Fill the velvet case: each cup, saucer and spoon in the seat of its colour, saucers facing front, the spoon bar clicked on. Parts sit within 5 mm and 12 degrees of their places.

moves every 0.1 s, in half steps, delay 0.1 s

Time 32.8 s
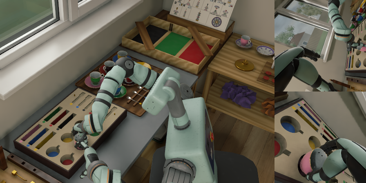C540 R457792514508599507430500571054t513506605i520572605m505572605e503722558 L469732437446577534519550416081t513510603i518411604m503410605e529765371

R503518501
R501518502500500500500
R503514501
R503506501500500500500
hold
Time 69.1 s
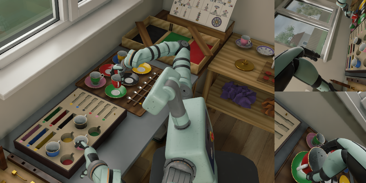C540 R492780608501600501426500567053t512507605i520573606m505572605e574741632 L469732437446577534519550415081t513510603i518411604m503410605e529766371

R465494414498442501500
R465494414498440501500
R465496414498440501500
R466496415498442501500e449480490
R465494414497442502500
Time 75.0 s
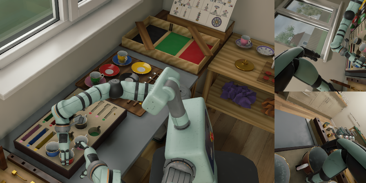C540 R444797493500600500508500400066t512501605i520579606m505578605e492760567 L469732437446577534519550416081t513510603i518411604m503410605e529765371

hold
R503490501t500496500i500503500m500503500
R503474501
R504458507
R506452517
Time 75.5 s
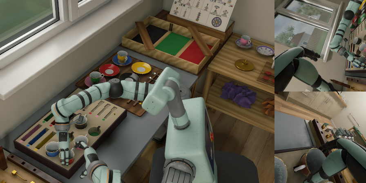C540 R444794493500600500508500400078t512494605i520584606m505584605e492759566 L469732437446577534519550416081t513510603i518411604m503410605e529765371

R509458537500504500500
R511470571500508500500
R514480597499516498500
R516490613499530498500e533492605
R518496619502542499500e549488611
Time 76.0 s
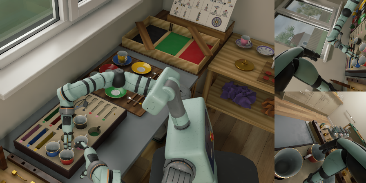C540 R446786510500600499498499400078t512494604i520584606m505584605e495755581 L469733437446577534519550416081t513510603i518411604m503410605e529765371

R519500620502548499500e561488608
R519500620501552497500
R517500621499556498500
R516500620500556500500
R516498620502554499500
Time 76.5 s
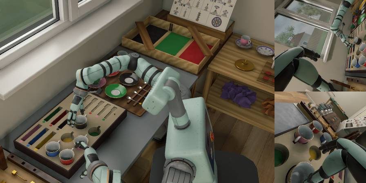C540 R450786543499600499451499413078t512494604i520584606m505584605e513751610 L469732437446577534519550416081t513510603i518411604m503410605e529766371

R518498619501554497500
R517498617502554499500
R517500617502554499500
R517500617500554500500
R517498617500556500500
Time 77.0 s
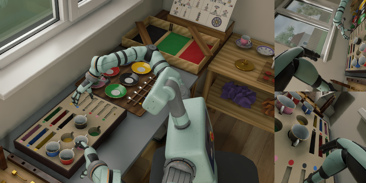C540 R454787576500600500414500449078t512494604i520584606m505584605e535747626 L469732437446577534519550416081t513510603i518411604m503410605e529766371

R517498617502556499500
R517498617502554499500
R517498617502554499500
R517500617502554499500
R517498617502548499500
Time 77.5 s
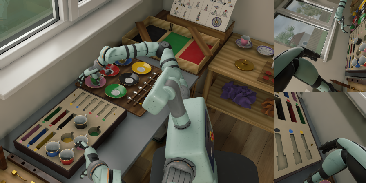C540 R458787609500600499400500500078t512494604i520584606m505584605e551744631 L469732437446577534519550416081t513510603i518411604m503410605e529766371

R516498615503540501500
R514500605503528501500
R512502587502516499500
R509506563502508499500
R506506539
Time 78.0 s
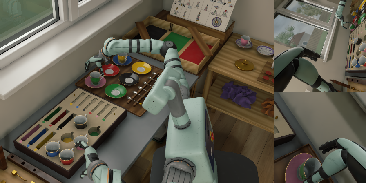C540 R461788637501600499404501528078t512494604i520584606m505584605e557744632 L469732437446577534519550416081t513510603i518411604m503410605e529766371

hold
R501496502501500502500
R502496499
hold
R502502499
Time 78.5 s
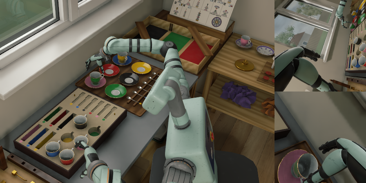C540 R461789640500600500404500529078t512494604i520584606m505584605e558744632 L469732437446577534519550415081t513510603i518411604m503410605e529766371

R502514499
R502526499
R502534499e490502499
R503536498
R502530496
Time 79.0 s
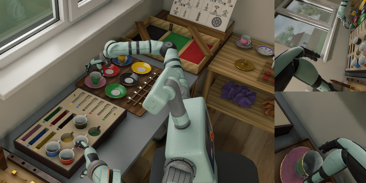C540 R461796640500600500404500529078t512494604i520584606m505584605e558745632 L469732437446577534519550415081t513510603i518411604m503410605e529765371

R502522499
R502508499
R502500499
hold
Rt500504500i500497500m500495500
Rt500510500i500491500m500490500
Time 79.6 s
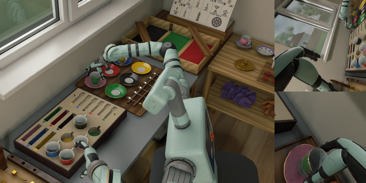C540 R461800640500600500404500529078t512494604i520584606m505584605e557745633 L469732437446577534519550415081t513510603i518411604m503410605e529765371

Rt500511500i500490500m500488500
Rt500510499i500491499m500495500
Rt500503500i500498500m500495500
Ri500497500
Rt500505500i500499500
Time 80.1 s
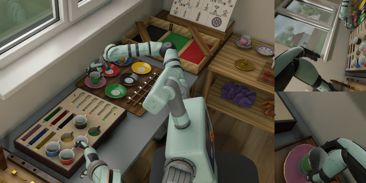C540 R461800640500600500404500529056t512505604i520574605m505574605e557745633 L469732437446577534519550415081t513510603i518411604m503410605e529765371

Rt501512500i500496500m500496500
Rt501518499i499494500m500494499
Rt501516499i499493500m500493499
Ri499492500m500492499
hold
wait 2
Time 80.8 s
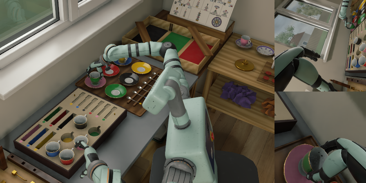C540 R461800640500600500404500529053t513507605i520573606m505572605e557745633 L469732437446577534519550415081t513510603i518411604m503410605e529765371

hold
R501496497
R502496496
hold
R502496499
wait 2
R502482499
R502466496
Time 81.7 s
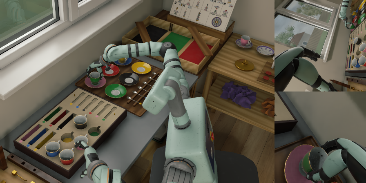C540 R461800639500600500404500529053t513507605i520573606m505572605e557745633 L469732437446577534519550415081t513510603i518411604m503410605e529765371

R504450483
R505442464500498500500
R507448432500490500500
R509460405500484500500t499515499
R510470388500478500500
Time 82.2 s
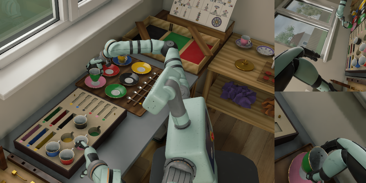C540 R462789631500600500403500526053t513507605i520573606m505572605e559743632 L469732437446577534519550415081t513510603i518411604m503410605e529765371

R509480383499474498500
R511484382497472499500
R511484382497472499500
R510484380499472498500e461492491
R512484379499470498500e452492488
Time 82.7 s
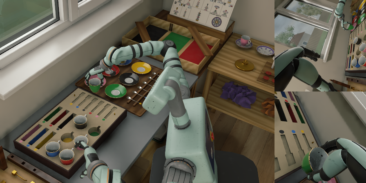C540 R465783600500600501400500503053t511507605i520573606m505572605e555742632 L469732437446577534519550415081t513510603i518411604m503410605e529765371

R512482379498470501500t502515499
R511484382498472501500
R511484382499472498500
R511484382497472499500
R511488382497474499500
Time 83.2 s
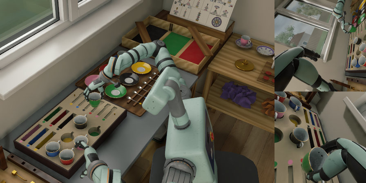C540 R468779567500600501403500476053t512507605i520573606m505572605e541740627 L469732437446577534519550415081t513510603i518411604m503410605e529765371

R512490384498476501500
R511506401500482500500
R508526422498488501500e443500462
R506534454e466508476
R505534482e479522489
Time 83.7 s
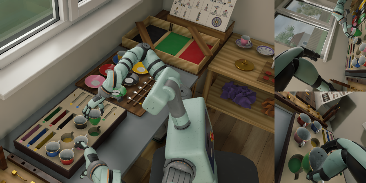C540 R470781539500600501409500458053t512507605i520573606m505572605e523739616 L469733437446577534519550416081t513510603i518411604m503410605e529766371

R505522497e491520501
R503508501e497510502
R501498502e499500498
Re499500498
R503496501500500500500
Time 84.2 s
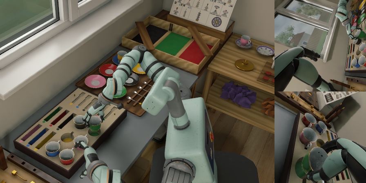C540 R470787536500600500410500457053t512507605i520573606m505572605e521742615 L469732437446577534519550416081t513510603i518411604m503410605e529766371

hold
hold
R502506503
R503518505
R503526505
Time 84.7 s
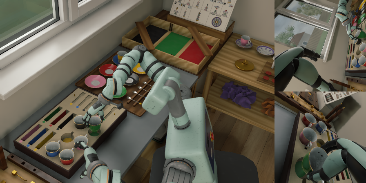C540 R470787536500600500410500457053t512507605i520573606m505572605e521742615 L469732437446577534519550416081t513510603i518411604m503410605e529766371

R502528503
R503526501
R503524501
R503518501
R503512501
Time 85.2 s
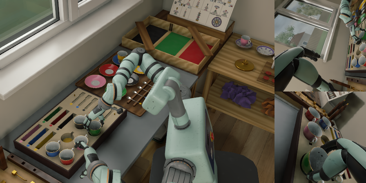C540 R470795537500600500410500457053t512507605i520573606m505572605e520746616 L469732437446577534519550416081t513510603i518411604m503410605e529766371

R503506501
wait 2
Rt501513499i500493500m500493499
Rt500505500i500497500m500497500
Rt500499500i500501500m500501500
Rt500499500
Rt500499500i500502500m500502500
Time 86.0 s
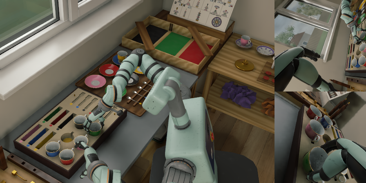C540 R470797537500600500410500457054t512506605i520573606m505572605e520748616 L469733437446577534519550416081t513510603i518411604m503410605e529766371

Rt500498500i500503500m500502500
Rt500495500i500505500m500505500
Rt500492500i500507500m500508500
Ri500505500
hold
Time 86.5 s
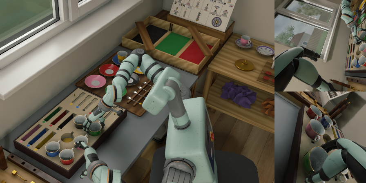C540 R471798537500600500410500457068t512500605i520580606m505579606e520748616 L469732437446577534519550416081t513510603i518411604m503410605e529766371

Rt501497500i500501500m500502500
R503482501t501497500i500503500m500503500
R503462501
R505450511
R507450526
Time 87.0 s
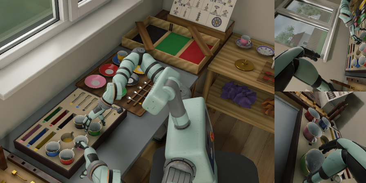C540 R471793537500600500410500457078t513494605i520585606m505584606e520746616 L469732437446577534519550416081t513510603i518411604m503410605e529766371

R511462555500506500500
R517476586502512499500
R520488608502524499500
R521494617500536500500
R522498618500546500500
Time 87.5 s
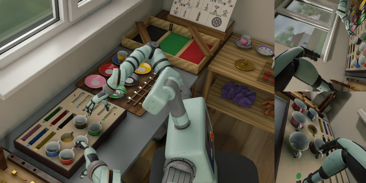C540 R474786558500600500405500470078t513494605i520585606m505584606e536742625 L469732437446577534519550416081t513510603i518411604m503410605e529766371

R525500619502554499500
R523500620502558499500
R522500618502558499500
R522498618502560499500
R523498620502560499500
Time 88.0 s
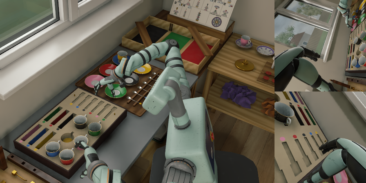C540 R479786590500600500402500521078t513494605i520585606m505584606e560741632 L469732437446577534519550416081t513510603i518411604m503410605e529766371

R523500620502558499500
R522500618502558499500
R521498619503560501500
R522498621503560501500
R523500620502560499500
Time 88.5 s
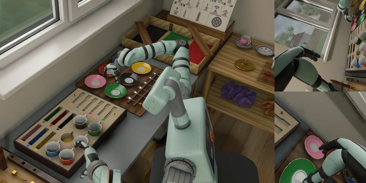C540 R485786623500600499428501569078t513494605i520585606m505584606e572740632 L469732437446577534519550416081t513510603i518411604m503410605e529766371

R522500618502560499500
R522500618503560501500
R523500620503558501500
R522498618503558501500
R522500618504560500500
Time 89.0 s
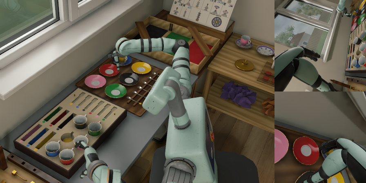C540 R490787656500600499475501597078t513494605i520585606m505584606e573740632 L469732437446577534519550416081t513510603i518411604m503410605e529766371

R522500618503554498500
R522500618502546499500
R523500611503536501500e451516500
R521502600504524500500e450514499
R515502576504512500500e456510497
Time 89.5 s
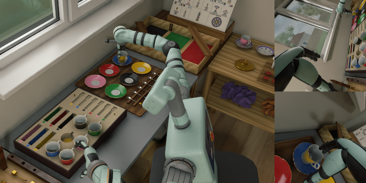C540 R495787687500600498518502598078t513494605i520585606m505584606e561744633 L469732437446577534519550415081t513510603i518411604m503410605e529766371

R510506550
R505502527
hold
hold
hold
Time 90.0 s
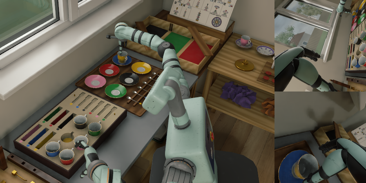C540 R497789697500600499521501598078t513494605i520585606m505584606e555745632 L469732437446577534519550415081t513510603i518411604m503410605e529766371

R502498499
hold
R503508498
R503520498
R503528498
